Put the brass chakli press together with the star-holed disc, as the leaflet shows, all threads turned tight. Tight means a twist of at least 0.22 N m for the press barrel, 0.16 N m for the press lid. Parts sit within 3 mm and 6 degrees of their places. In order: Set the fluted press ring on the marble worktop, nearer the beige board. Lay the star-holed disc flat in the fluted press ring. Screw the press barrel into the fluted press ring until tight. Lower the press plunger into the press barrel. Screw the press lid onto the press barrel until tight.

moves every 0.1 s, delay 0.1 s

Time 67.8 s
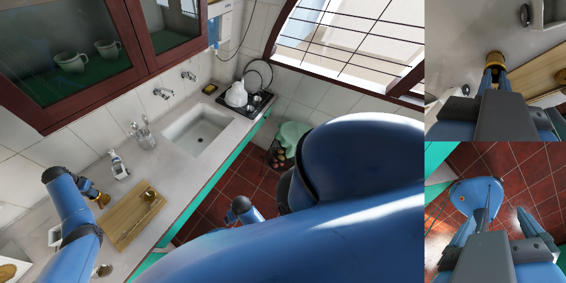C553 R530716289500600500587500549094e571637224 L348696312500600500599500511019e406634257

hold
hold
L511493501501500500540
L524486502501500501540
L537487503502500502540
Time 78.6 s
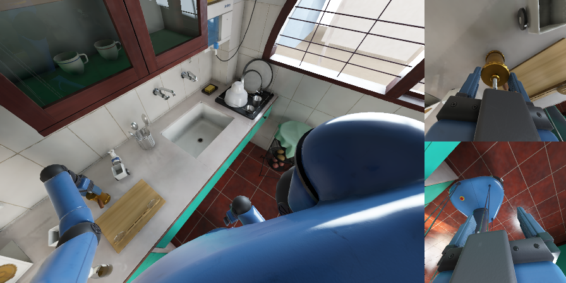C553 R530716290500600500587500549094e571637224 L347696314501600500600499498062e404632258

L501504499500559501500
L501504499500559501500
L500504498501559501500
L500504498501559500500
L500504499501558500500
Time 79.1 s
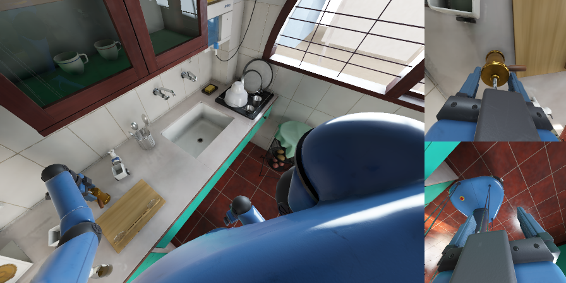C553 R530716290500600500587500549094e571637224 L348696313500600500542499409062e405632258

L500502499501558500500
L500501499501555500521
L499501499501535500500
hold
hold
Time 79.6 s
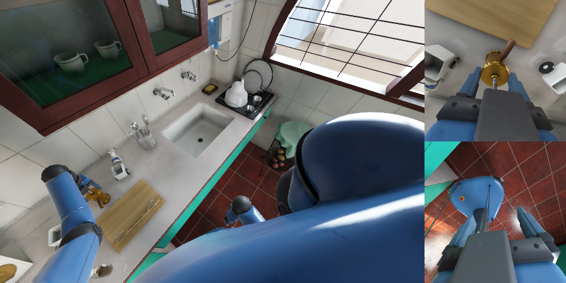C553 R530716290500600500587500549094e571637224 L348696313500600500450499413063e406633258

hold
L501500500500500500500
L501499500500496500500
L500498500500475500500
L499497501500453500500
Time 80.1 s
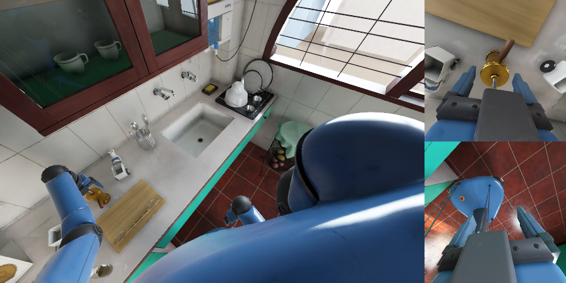C553 R530716290500600500587500549094e571637224 L348697313500600500451500413083e406633257

L499497501500444500500
L499499500500442500500
L500500500500442500500
L500500500500442500500
L500500500500442500500
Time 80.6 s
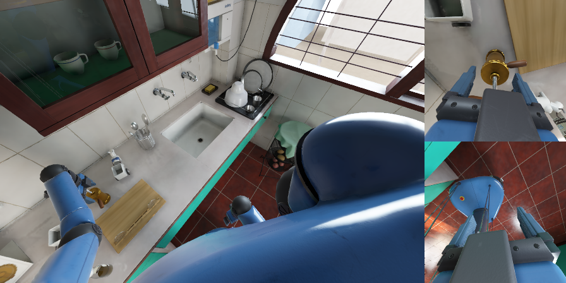C553 R530716290500600500587500549094e571637224 L348696313500600500558500419083e406633258

L500500500500441500500
L500499500500442500500
L500499500500442500500
L500500500500442500500
L500500500500442500500
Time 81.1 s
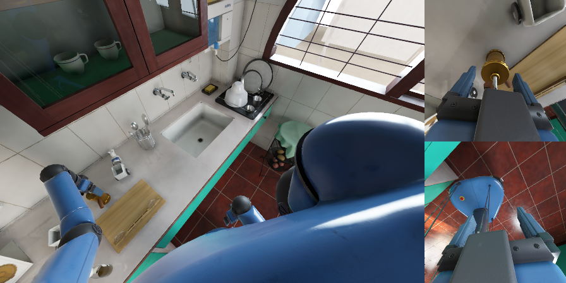C553 R530716290500600500587500549094e571637224 L348696313500600500600500506083e405633258

L500500500500442500500
L500500499500441500500
L500500499500442500500
L501500500500442500500
L501499500500442500500
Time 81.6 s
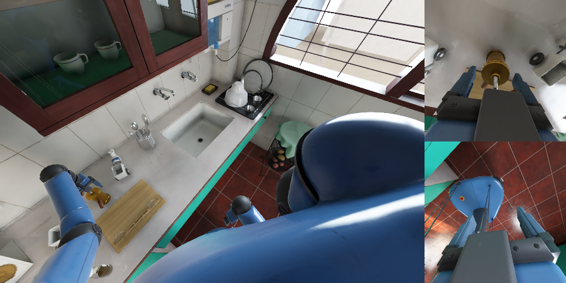C553 R530716290500600500587500549094e571637224 L348696313500600500538500592083e405633258

L500499500500442500500
L500500500500442500500
L500500500500442500500
L500500500500441500500
L500500500500442500500
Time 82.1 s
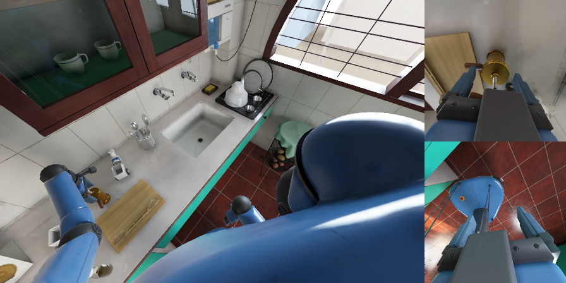C553 R530716290500600500587500549094e571637224 L348696313500600500425500567083e405633258

L500500500500442500500
L500500500500442501500
L500500500500442501500
L500502500500446500466
L500502500500466500500
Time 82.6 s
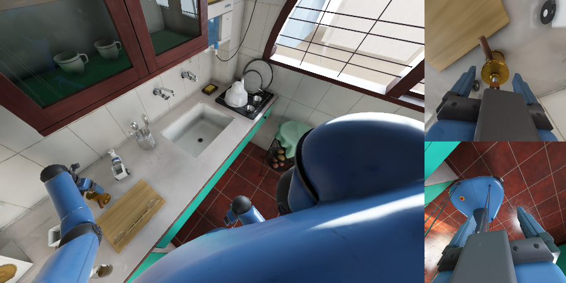C553 R530716290500600500587500549094e571637224 L348696313500600500404500472083e406633258

L500500500
hold
hold
hold
hold
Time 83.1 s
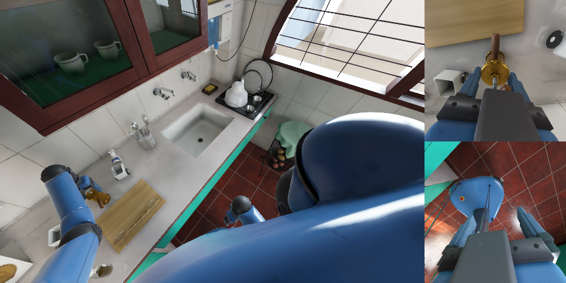C553 R530716290500600500587500549094e571637224 L348696313500600500416500445062e405633258

hold
L500502499500525500500
L500504499500550500500
L500505500500557500500
L500505500500558500500
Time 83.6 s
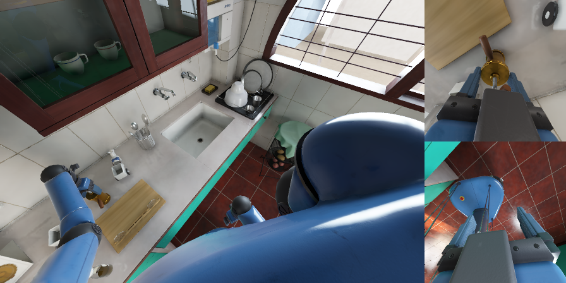C553 R530716290500600500587500549094e570637224 L347696313500600500400500490062e405633258

L500505499500559500500
L500505499500559500500
L500505499500559500500
L500505499500559500500
L500505499500559500500
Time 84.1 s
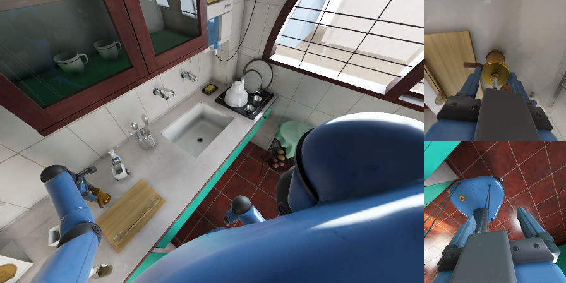C553 R530716290500600500587500549094e570637224 L347696313500600500448500585062e405633258

L500505500500559500500
L500505500500559500500
L500505499500558500500
L500505499500559500500
L500505499500559500500
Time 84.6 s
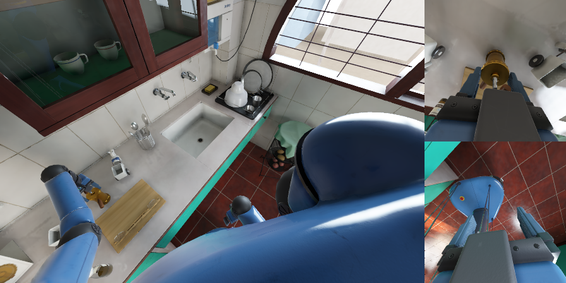C553 R530716290500600500587500549094e570637224 L347697313500600500554500584062e405632258

L500505499500559500500
L500505499500559500500
L500505499500559500500
L500505499500559500500
L500505499500558500500
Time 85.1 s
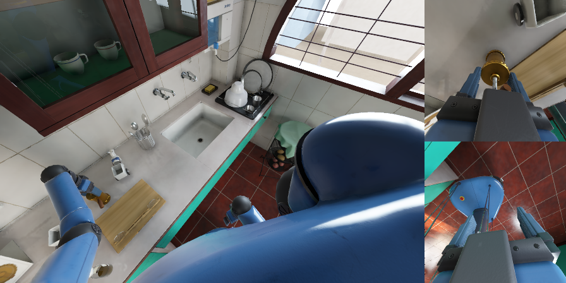C553 R530716290500600500587500549094e570637224 L347697313500600500599500488062e405633258

L500505499500559500500
L500505499500559500500
L500505499500558500500
L500505499500559500500
L500505499500559500500
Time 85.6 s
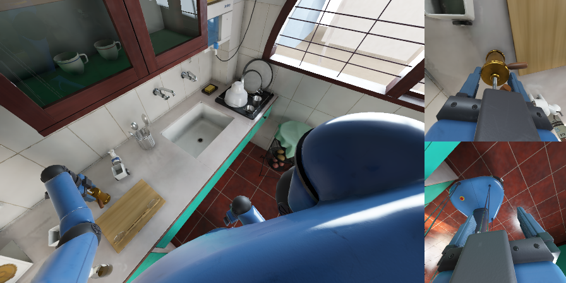C553 R530716290500600500587500549094e570637224 L347697313500600500532500405062e405632258

L500503499500559500500
L500502499500555500522
L500501500500534500500
hold
L500501499500502500500
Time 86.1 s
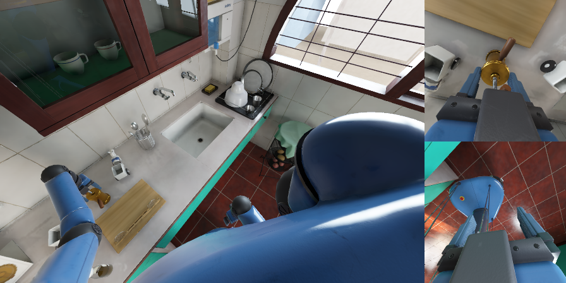C553 R530716290500600500587500549094e571637224 L348697313500600500449500414066e405633258

hold
hold
L500499500500496500500
L500498500500475500500
L500497500500453500500
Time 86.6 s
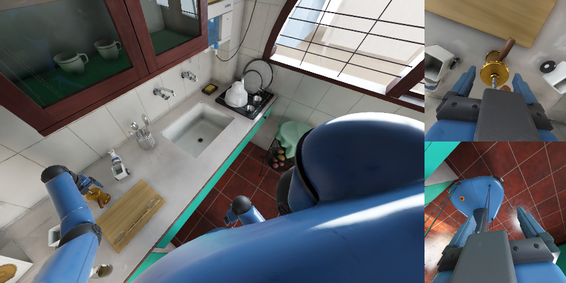C553 R530716289500600500587500549094e571637224 L348697313500600500464500407084e405633258

L500498500500444500500
L500499500500442500500
L501500500500442500500
L501500500500442500500
L500500500500442500500
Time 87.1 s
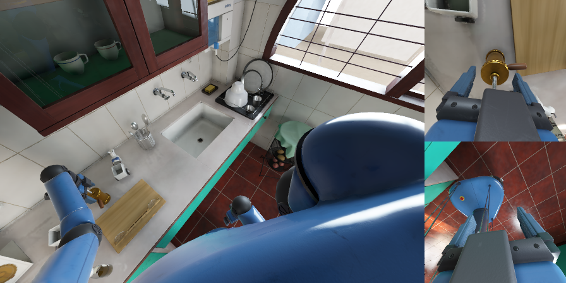C553 R530716290500600500587500549094e571637224 L348696313500600500558500419084e405633258

L500500500500442500500
L500500500500442500500
L500500500500442500500
L500500500500442500500
L500499500500441500500
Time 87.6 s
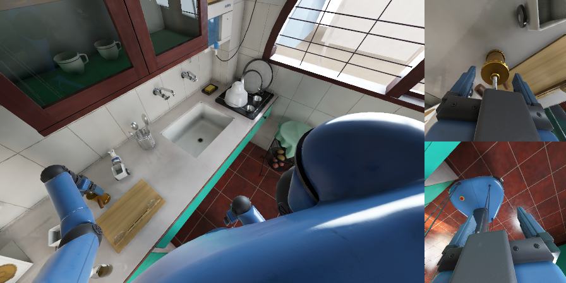C553 R530716290500600500587500549094e571637224 L348696313500600500599500517084e406633258

L500499500500442500500
L500500500500442500500
L500500500500442500500
L500500500500442500500
L500500500500442500500
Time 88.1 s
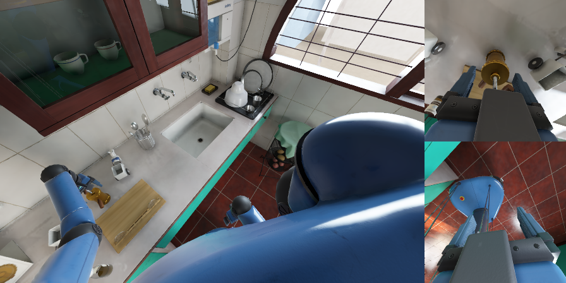C553 R530716290500600500587500549094e571637224 L348696313500600500528500596084e405633258

L500499500500442500500
L500499500500442500500
L500500500501441500500
L500500500501442500500
L500500499500442500500
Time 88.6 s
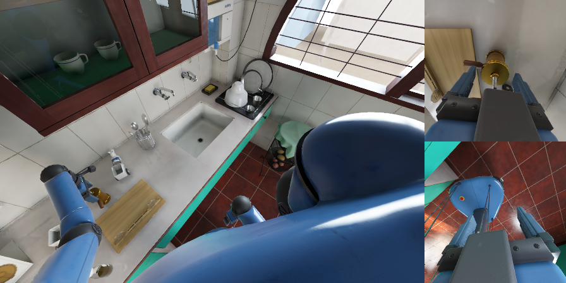C553 R530716289500600500587500549094e571637224 L348696313500600500425500566084e405633258

L500500500500442500500
L500500500500442500500
L501501500500442500500
L501502500500446500466
L500501500500466500500
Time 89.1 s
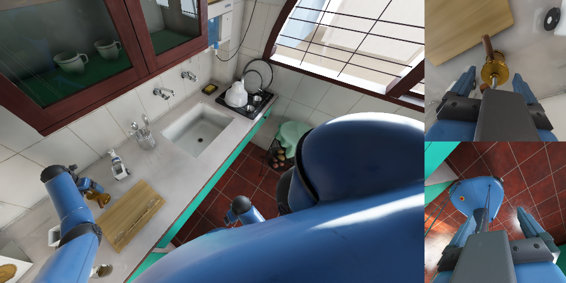C553 R530716290500600500587500549094e571637224 L348697313500600500407500463084e405633258

hold
hold
hold
hold
hold
hold
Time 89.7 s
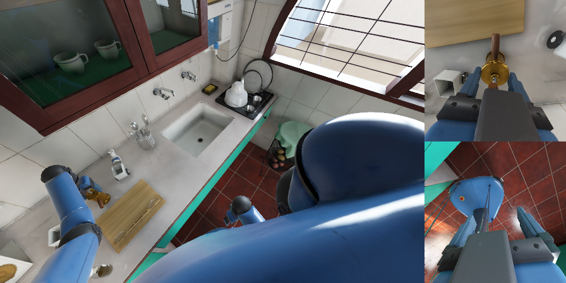C553 R530716289500600500587500549094e571637224 L348697313500600500416500445062e405633258

L500502500500525500500
L500504500500550500500
L500505500500557500500
L500505500500558500500
L500505500500559500500
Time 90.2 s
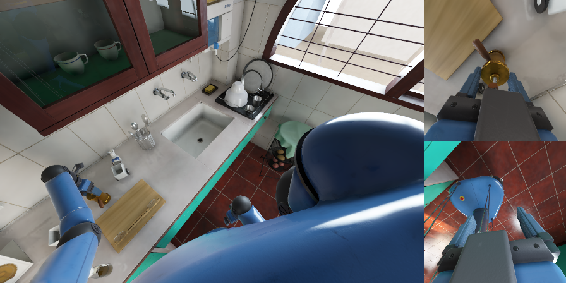C553 R530716290500600500587500549094e570637224 L347697313500600500401500512062e404632259

L500505499500559500500
L500505499500559500500
L500505500500559500500
L500505500500559500500
L500505500500559500500
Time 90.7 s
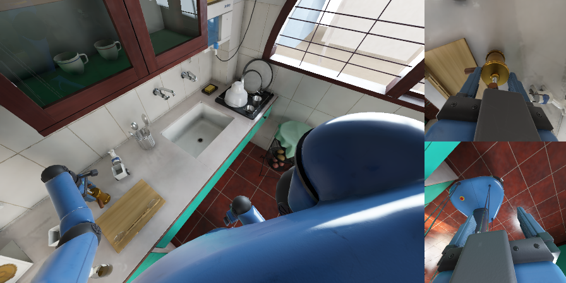C553 R530716290500600500587500549094e570637224 L347697313500600500468500595062e405632258

L500505499500559500500
L501505499500559500500
L501505499500559500500
L500505499500559500500
L500505499500559500500
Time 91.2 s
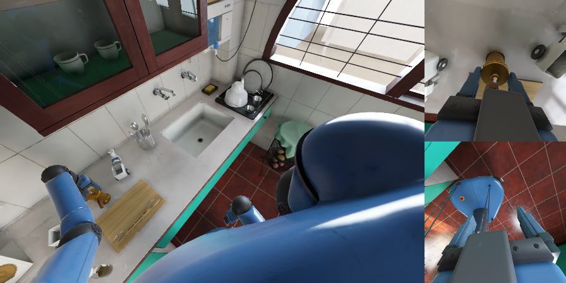C553 R530716290500600500587500549094e571637224 L347697313500600500572500570062e405633258

L500505499500559500500
L500505499500559500500
L500505499500558500500
L500505499500558500500
L500505499500559500500
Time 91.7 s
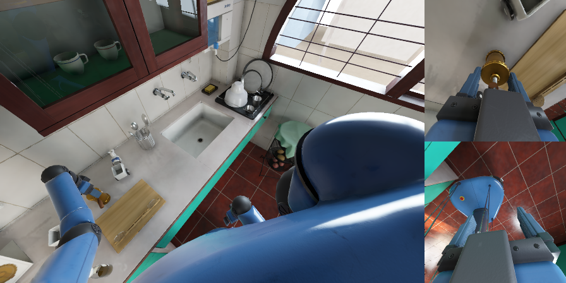C553 R530716290500600500587500549094e570637224 L347697313500600500594500466062e405633258

L500505499500559500500
L500505499500559500500
L500505499500559500500
L500505499500559500500
L500503499500559500500
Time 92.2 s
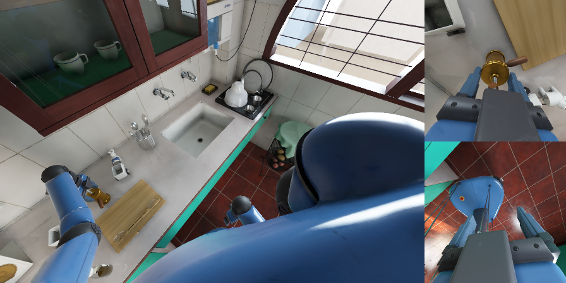C553 R530716290500600500587500549094e570637224 L347697313500600500499500400062e405632258

L500502499500555500522
L500501499500534500500
hold
L500501500500502500500
hold
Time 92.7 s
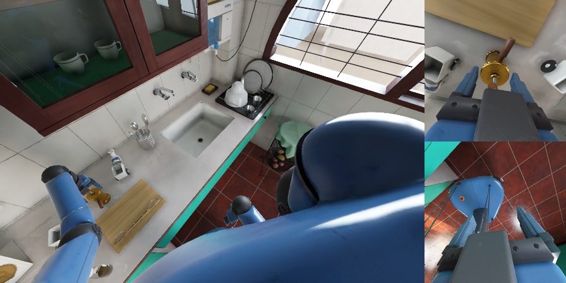C553 R530716289500600500587500549094e571637224 L348698313500600500449500414080e405633258

hold
L500500500500496500500
L500498500500478500500
L500496500500459500500
L500497499500450500500
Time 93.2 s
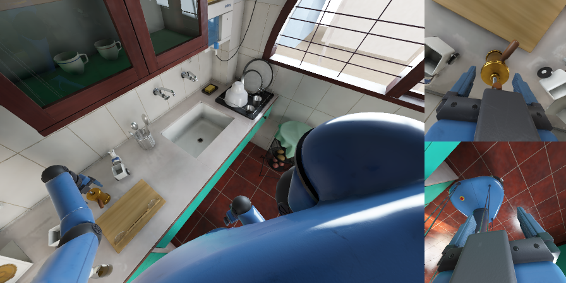C553 R530716289500600500587500549094e571637224 L348697313500600500470500404084e405633258

L500499499500449500500
L500500500500449500500
L501500500500449500500
L501500500500449500500
L500500500500448500500
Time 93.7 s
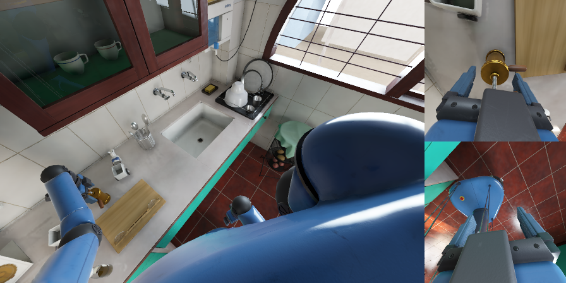C553 R530716290500600500587500549094e571637224 L348697313500600500563500422084e406633258

L500500500500448500500
L500500500500449500500
L500500500500449500500
L500500500500449500500
L500501500500449500500
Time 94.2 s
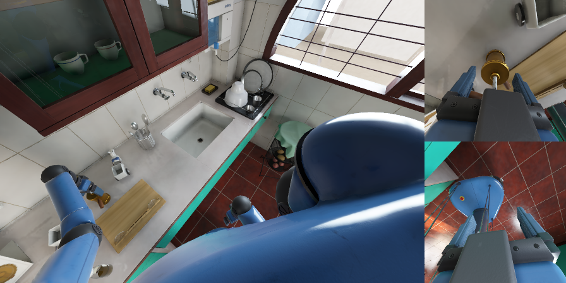C553 R530716290500600500587500549094e571637224 L348697313500600500598500520084e406633258

L500502500500452500466
L500501500500470500500
hold
hold
hold
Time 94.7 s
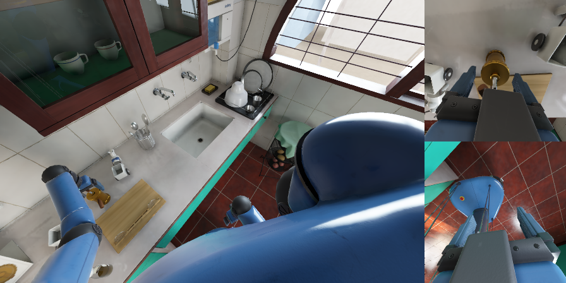C553 R530716290500600500587500549094e571637224 L348697313500600500579500562080e405633258

hold
hold
hold
hold
hold
L501511500
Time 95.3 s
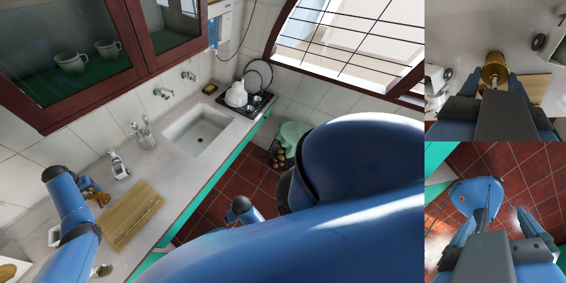C553 R530716290500600500587500549094e571637224 L348697313500600500579500562062e405633258

L501520500500503500500
L500522499500521500500
L500522499499541499500
L501522499498549499500
L501522499498550499500
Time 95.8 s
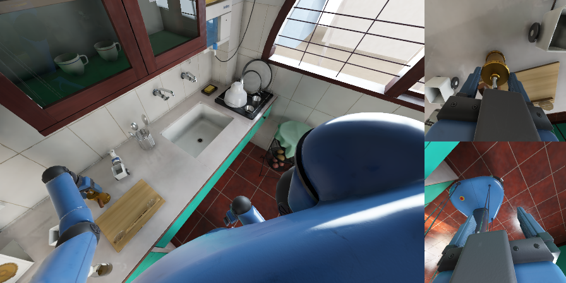C553 R529716290500600500587500549094e569637226 L345698315499600502594500534062e402632260

L501522499498551500500
L501522499499551500500
L501522499499551500500
L501522499499551500500
L501522500499551500500
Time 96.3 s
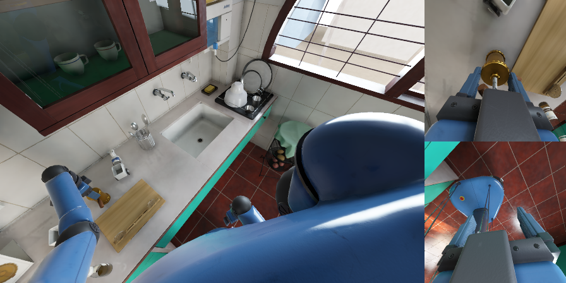C553 R529716290500600500587500549094e569637225 L346697314500600500582500442062e402631260

L501522499500548500500
L501522498500531500500
L500522497
L500522497500503499500
hold
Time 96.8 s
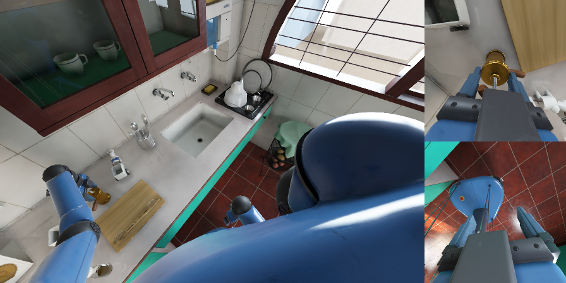C553 R529716290500600500587500549094e569637225 L346697315499600500531500405062e402631260

L500520497
L500511499
L501502500500502499522
L501500500
hold
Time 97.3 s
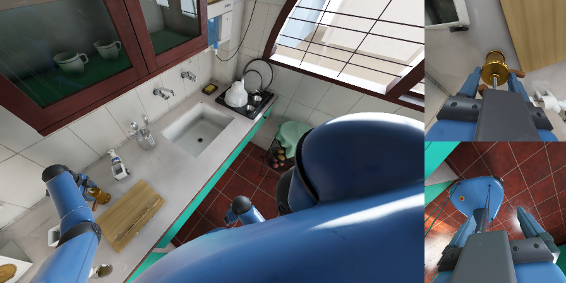C553 R530716289500600500587500549094e571637224 L348697314500600500530500405062e405632258

hold
L500499500
hold
hold
L500501500
